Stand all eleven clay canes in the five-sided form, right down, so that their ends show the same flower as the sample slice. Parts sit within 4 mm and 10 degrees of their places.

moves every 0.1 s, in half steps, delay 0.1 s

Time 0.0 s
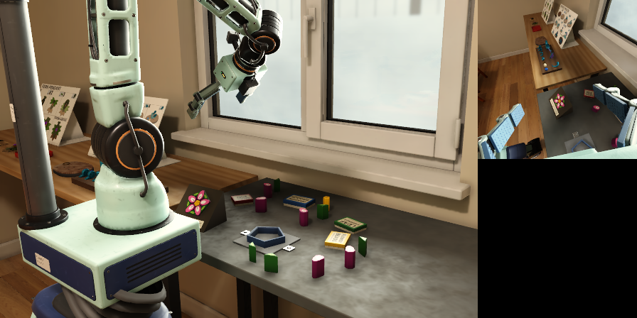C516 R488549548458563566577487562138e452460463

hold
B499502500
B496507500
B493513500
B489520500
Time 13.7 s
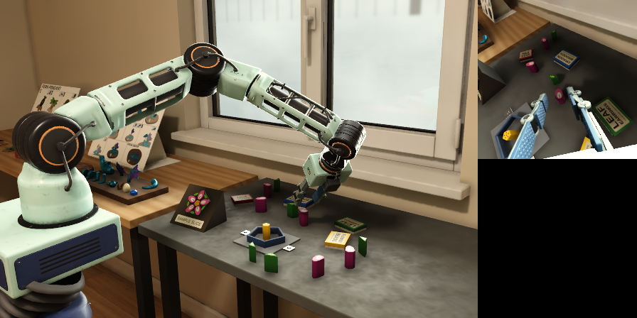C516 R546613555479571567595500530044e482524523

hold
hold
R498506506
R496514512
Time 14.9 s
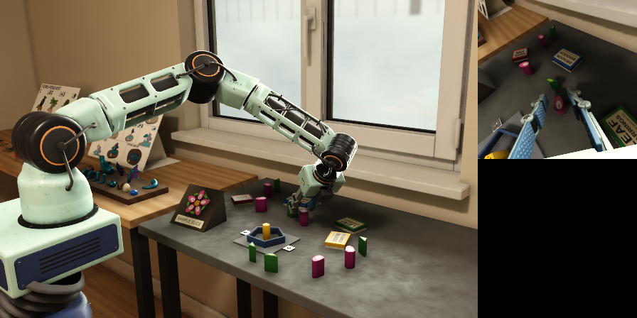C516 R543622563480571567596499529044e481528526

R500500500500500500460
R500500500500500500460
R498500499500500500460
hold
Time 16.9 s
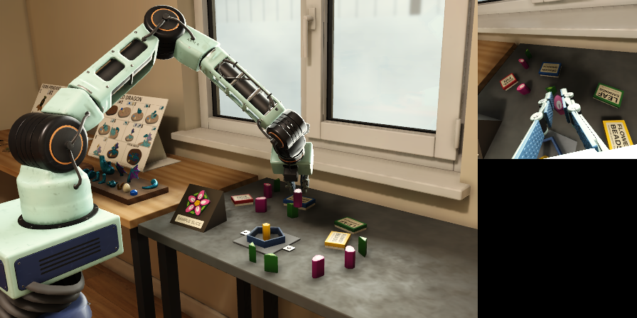C516 R539605557519570568597499474018e461503532

R490496484499534502500
R490498484500536500500e453476511
R490500484500536500500e452480512
R491500485500536500500e453482511
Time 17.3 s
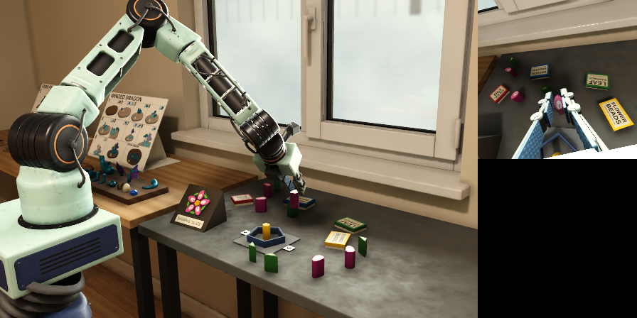C516 R537605553537570561586500449018e451497533

R490500484500536500500e451482510
R490500484499536502500e451486510
R490500484499536502500e450488511
R491500483498536499500e450492511
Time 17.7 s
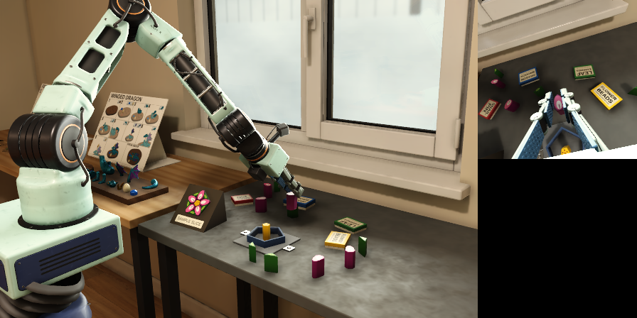C516 R535604550552571549569500427018e441493536

R491500483498536499500e452494512
R490500484500536500500
R490502484500536500500
R490502484500536500500
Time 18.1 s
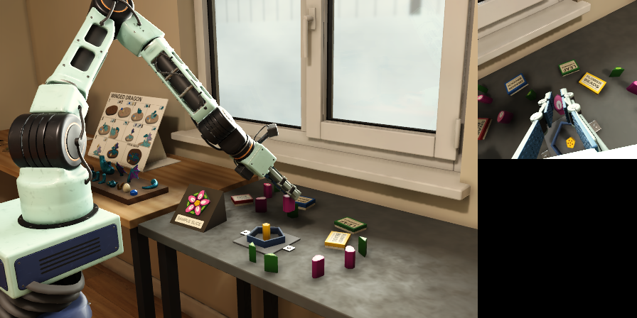C516 R532604546563570533546500411018e430492538

R490502484500536500500e448514520
R489502481498538499500e446520523
R491500483498536499500e450520521
R490500484500536500500e459518516
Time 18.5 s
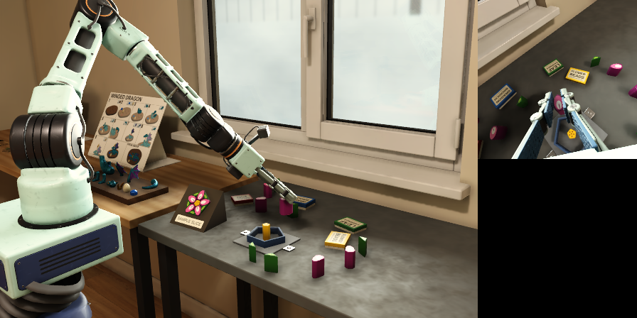C516 R530605542570570514520500402018e420494542

R490502484500536500500e470514512
R490504484498536499500e479510507
R490504484498536499500
R488506483499536502500e503498500
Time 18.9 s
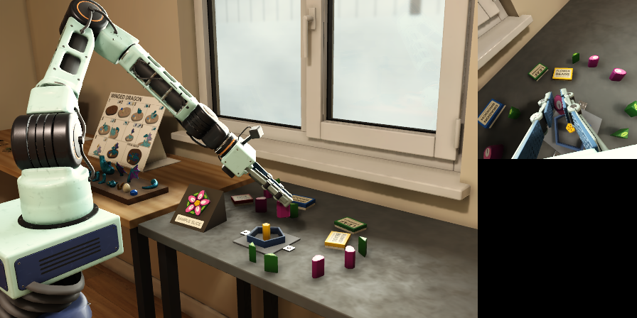C516 R528605539571570494492500400018e413497545

R490506484500534500500e515494497
R493508484500532500500e521494496
R492508488500528500500e522496495
R492510491500522500500e524496496
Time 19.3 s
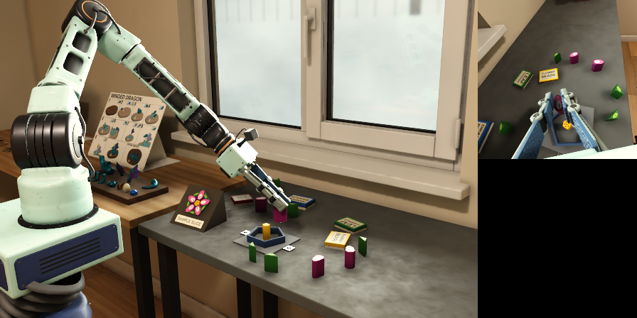C516 R525607535567570476467500406018e414497545

R497508495500514500500
R498506496502508501500
hold
hold
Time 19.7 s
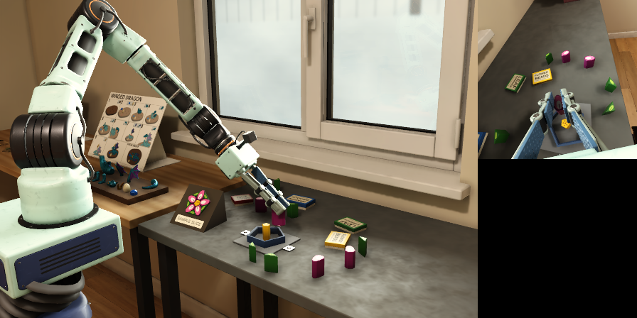C516 R525608534565570470458500409018e418496544

hold
R500506500497500500500e507502501
R499514502e510506503
R496520502e506510505
R492522504e502512507
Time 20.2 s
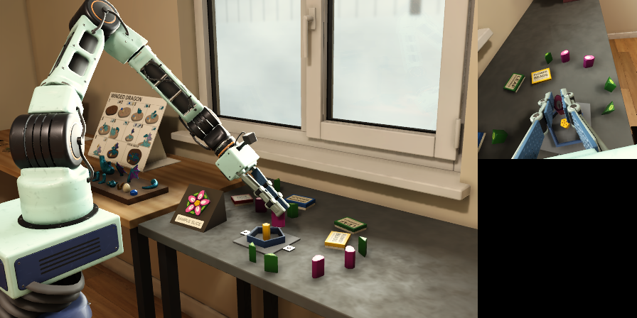C516 R524610534564570469458499409018e420497544

R492520504e501512508
R492520504e501510508
R495524503e508514509
R499528502
